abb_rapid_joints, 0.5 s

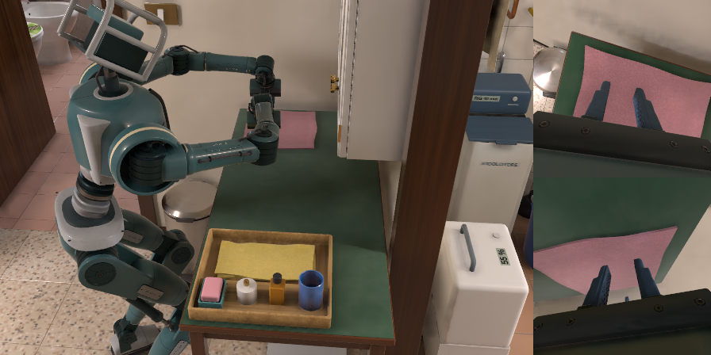R joints 82 1 -93 70 -101 51 7, 530 159 60, 25 49 -84, -90 44 -1, 36. L joints 81 36 -85 67 -119 89 95, 612 332 64, 17 36 -92, 90 -44 -1, 36. Torso joints 277. Base. Camera -156 -1422 1116, 32 74 -59, 91 -41 -2
T_ROB_R: MoveAbsJ [81.5,1.3,-92.9,70.3,-101.3,51.3,7.0], vmax, fine, tool0;
T_ROB_R: g_MoveTo 35.7;
T_ROB_L: MoveAbsJ [81.3,35.8,-85.3,66.9,-119.4,89.3,95.3], vmax, fine, tool0;
T_ROB_L: g_MoveTo 35.6;
Set_torso [277.3];
Set_base [0.0,0.0,0.0];

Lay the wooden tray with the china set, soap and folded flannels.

T_ROB_R: MoveAbsJ [78.1,-3.8,-91.8,54.5,-98.5,48.8,-2.4], vmax, fine, tool0;
T_ROB_L: MoveAbsJ [79.9,22.1,-85.5,40.5,-120.2,79.3,82.5], vmax, fine, tool0;
Set_base [0.0,-0.1,0.0];
